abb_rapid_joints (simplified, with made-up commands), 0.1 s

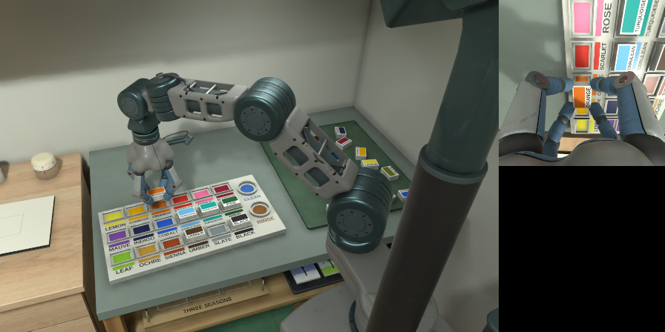R joints 5 -49 43 62 -1 75 -89, 579 325 66, 0 0 -100, -69 72 0, 43, tips 0 -31 157, 31 0 157, 0 31 157, -30 0 157. Torso joints 529. Base. Camera -250 427 774, 72 -31 -62, -39 -92 0
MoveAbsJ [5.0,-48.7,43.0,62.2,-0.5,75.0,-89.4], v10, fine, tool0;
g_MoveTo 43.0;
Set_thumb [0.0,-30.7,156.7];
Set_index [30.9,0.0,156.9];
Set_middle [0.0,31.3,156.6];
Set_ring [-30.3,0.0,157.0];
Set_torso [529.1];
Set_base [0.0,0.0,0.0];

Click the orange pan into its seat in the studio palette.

MoveAbsJ [6.0,-49.8,43.3,63.8,-0.5,72.7,-88.8], v80, fine, tool0;
g_MoveTo 28.0;
Set_thumb [0.0,-20.6,153.2];
Set_index [12.7,0.0,149.2];
Set_middle [0.0,14.1,149.6];
Set_ring [-12.3,0.0,149.3];
Set_base [0.2,0.0,0.0];
